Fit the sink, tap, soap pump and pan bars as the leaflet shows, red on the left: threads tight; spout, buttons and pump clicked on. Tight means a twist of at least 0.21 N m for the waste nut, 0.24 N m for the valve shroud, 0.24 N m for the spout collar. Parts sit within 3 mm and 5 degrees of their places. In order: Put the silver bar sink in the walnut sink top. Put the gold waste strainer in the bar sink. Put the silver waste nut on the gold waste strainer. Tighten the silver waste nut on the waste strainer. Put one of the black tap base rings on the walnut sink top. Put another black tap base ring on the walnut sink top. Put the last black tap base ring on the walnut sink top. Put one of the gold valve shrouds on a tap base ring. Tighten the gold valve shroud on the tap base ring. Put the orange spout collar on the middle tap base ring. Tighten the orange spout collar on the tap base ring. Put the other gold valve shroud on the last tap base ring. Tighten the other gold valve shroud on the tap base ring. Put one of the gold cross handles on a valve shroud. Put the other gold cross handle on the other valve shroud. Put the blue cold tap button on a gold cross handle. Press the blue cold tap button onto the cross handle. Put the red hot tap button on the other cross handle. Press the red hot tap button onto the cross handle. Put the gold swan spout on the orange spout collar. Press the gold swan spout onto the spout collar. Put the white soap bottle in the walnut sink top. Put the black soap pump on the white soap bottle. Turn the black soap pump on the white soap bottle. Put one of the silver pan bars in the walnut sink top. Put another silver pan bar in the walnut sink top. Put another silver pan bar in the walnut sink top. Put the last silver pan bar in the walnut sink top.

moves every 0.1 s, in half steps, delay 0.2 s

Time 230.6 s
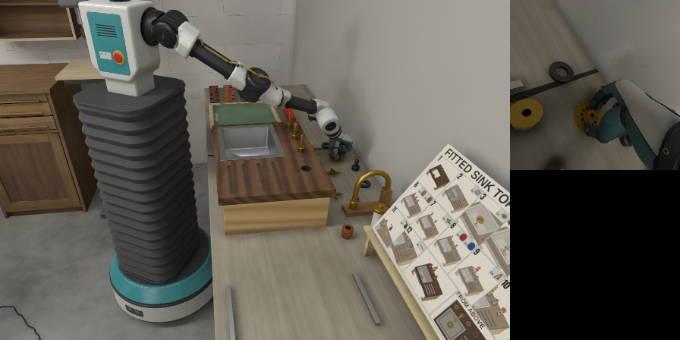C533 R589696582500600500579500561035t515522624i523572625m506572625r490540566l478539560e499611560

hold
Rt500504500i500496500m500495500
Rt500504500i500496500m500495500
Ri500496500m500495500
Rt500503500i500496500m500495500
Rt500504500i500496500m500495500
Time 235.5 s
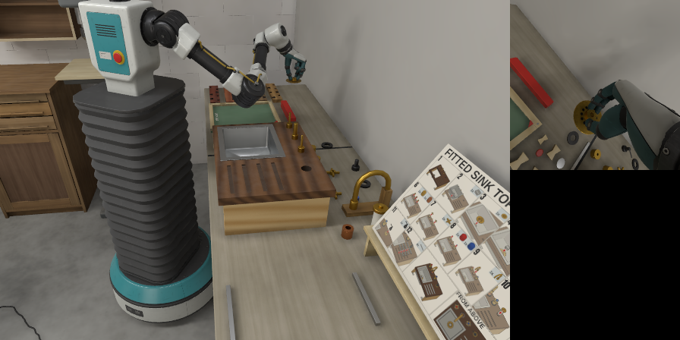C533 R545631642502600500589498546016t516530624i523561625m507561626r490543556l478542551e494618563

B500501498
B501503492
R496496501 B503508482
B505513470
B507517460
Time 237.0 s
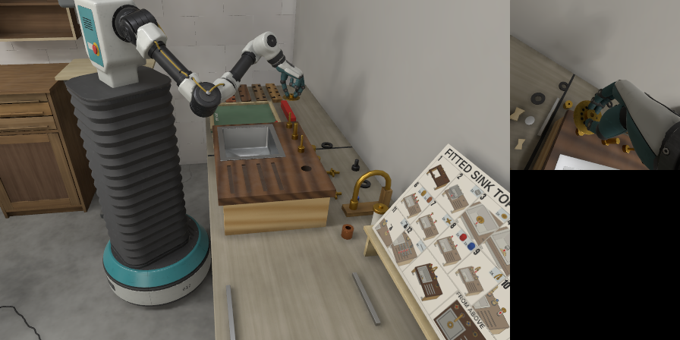C533 R536631586502600499600498499016t516530624i523561625m507561626r490543556l478542551e458618541

B512528431
B511526437
B509523444
B507519454
B505515464
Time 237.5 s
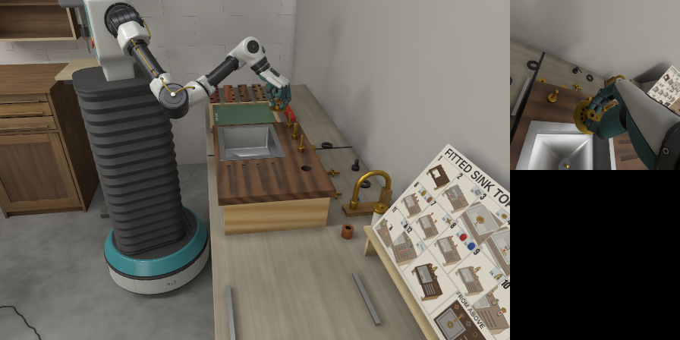C533 R521631560501600499596498473016t516530624i523561625m507561626r490543556l478542551e433618536

B504511474
B502506485
hold
hold
hold
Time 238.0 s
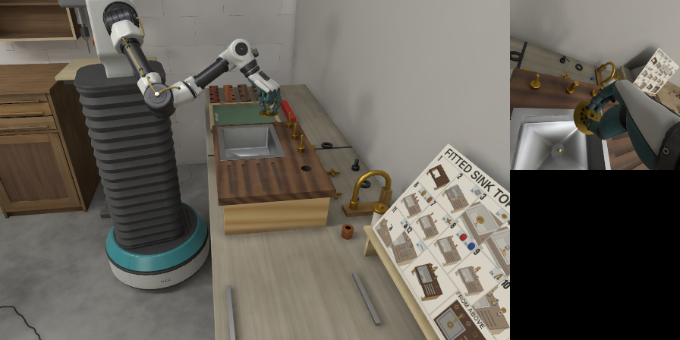C533 R514631551501600499593498464016t516530624i523561625m507561626r490543556l478542551e421618537

hold
hold
R482514503
R467536500
R448560497499502498500
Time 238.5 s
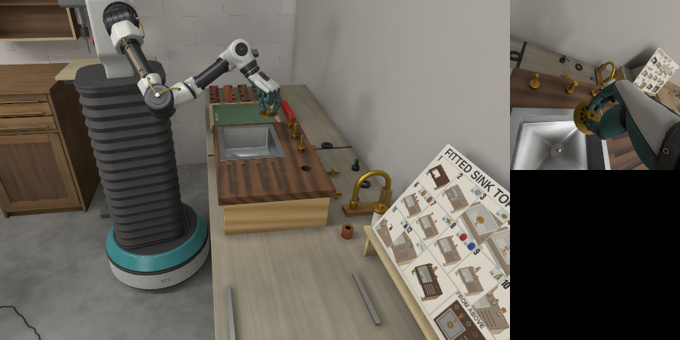C533 R514631551501600499593498464016t516530624i523561625m507561626r490543556l478542551e421618537

R439570499t501516495i499492497m499489495
R440570500499502498500
R450558500
R461544502
R471534502
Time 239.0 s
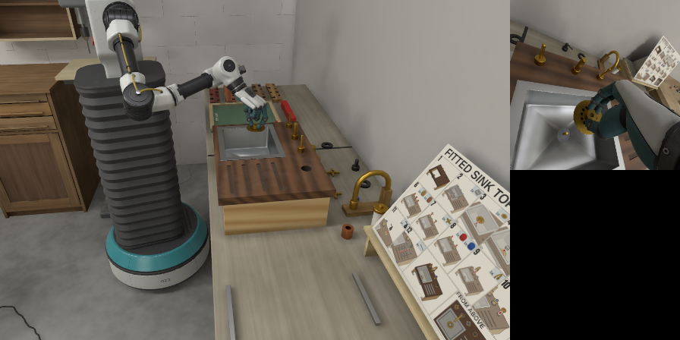C533 R501646550503600498593497463015t516530624i524561625m507560625r490543556l478542551e407614525

R484520502
hold
hold
R501496504
hold
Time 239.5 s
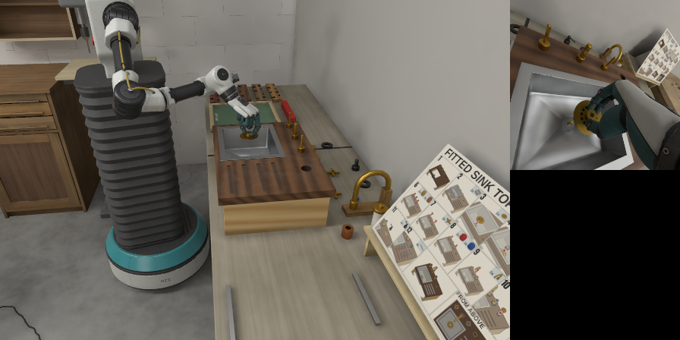C533 R496653549503600498593497462015t516530624i524561625m507560625r490543556l478542551e400610521

hold
R501524502499502498500
R503552500
R501580502
R501582502
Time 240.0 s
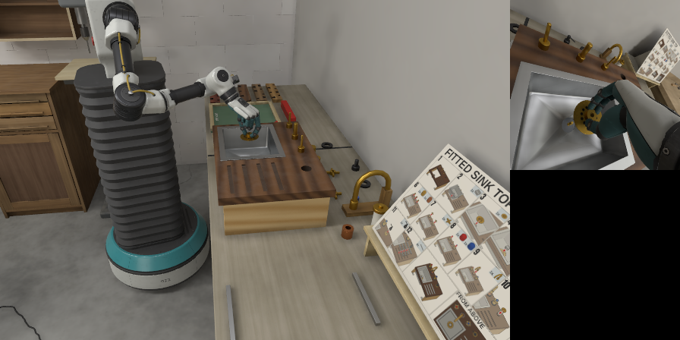C533 R496656549503600497592496462015t516530624i524561625m507560625r490543556l478542551e400613522

R498572504
R500550503
R500524503
hold
hold
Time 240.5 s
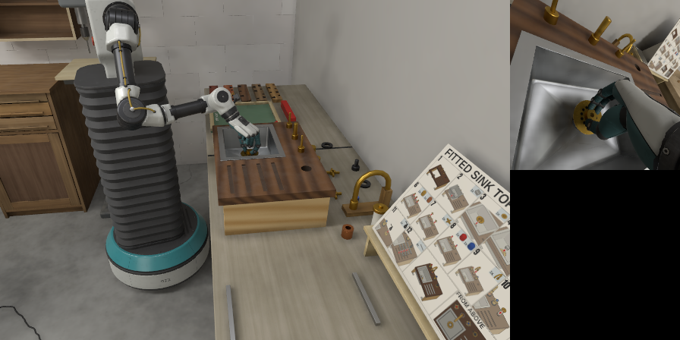C533 R496673550503600497592496462015t516530624i524561625m507560625r490543556l478542551e395629536

hold
R498498501
R498504501
R498508501498500501500
R500510503
R501508502
R501510502
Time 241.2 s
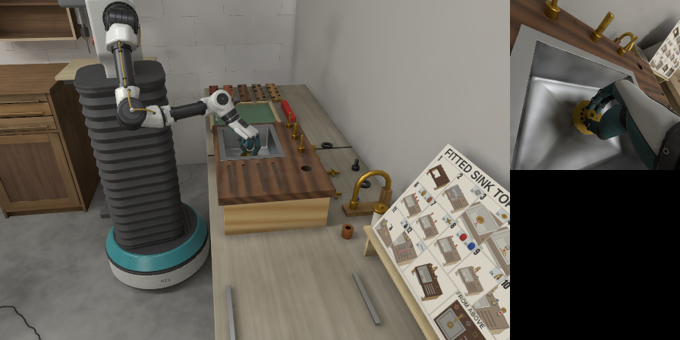C533 R496674549503600497592496462015t516530624i524561625m507560625r490543556l478542551e394631538

R500510503
R498510501
R498508501
R498508501
R500508503
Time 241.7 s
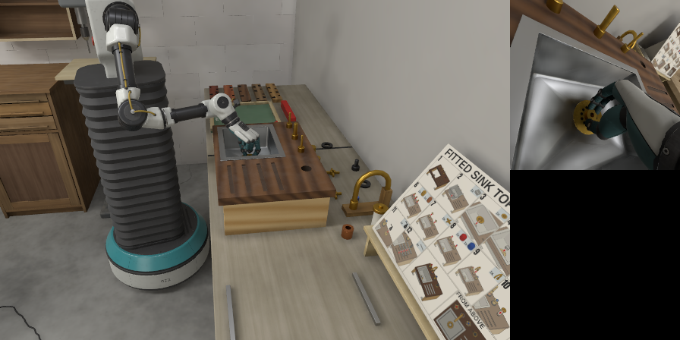C533 R496678549503600497592496462015t516530624i524561625m507560625r490543556l478542551e394632540

R501510502
R501510502
R500510503
R500506503
hold
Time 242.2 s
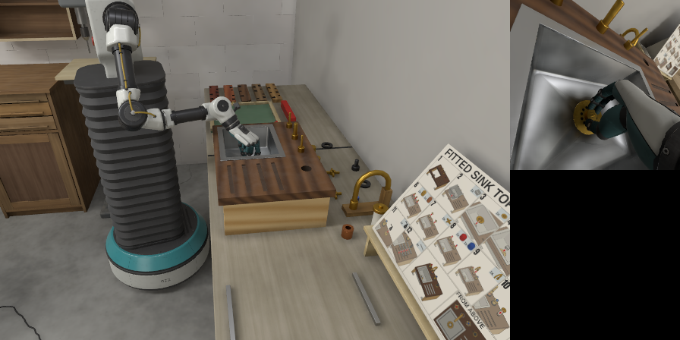C533 R496681549502600497592497462015t516530624i524561625m507560625r490543556l478542551e393634542

hold
Rt501512497i499494498m499492496
R498496501t500504499i500498499m500497499
R498490501t500499500i500501500m500501500
R500480503t500497500i500503500m500503500
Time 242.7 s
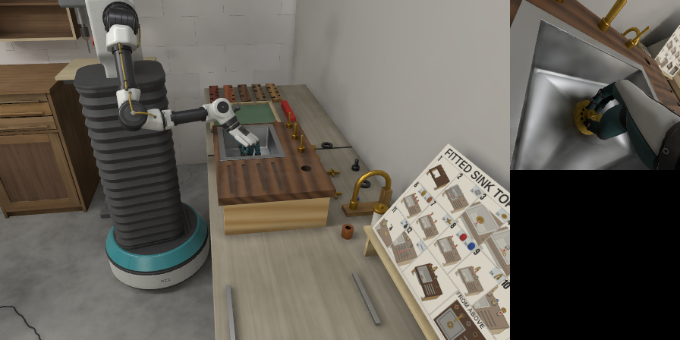C533 R496682549503600497592496462016t516530624i524561625m507560625r490543556l478542551e393634542

R501462502t500495500i500505500m500505500
R500444503t500489500i500512500m500514499r500500503l500499504
R501416504t500492500i500510500m500512500r500499504l500499503
R504390509500498500500m500507500r500498507l501498506
R516378528500494500500r500499504l500499503
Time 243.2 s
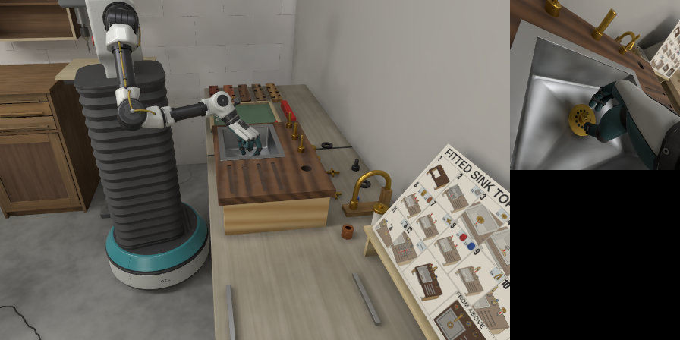C533 R496676549503600497592496462029t516523624i524568625m507568625r490543557l478541552e394631538

R527386549501490502500t499500500r500501503l500500503
R544410577500482503500r500500502l500500502
R556438601500478503500r500500502l501499502
R565468616501474502500l501500501
R569486621501472502500r500499501l501500501
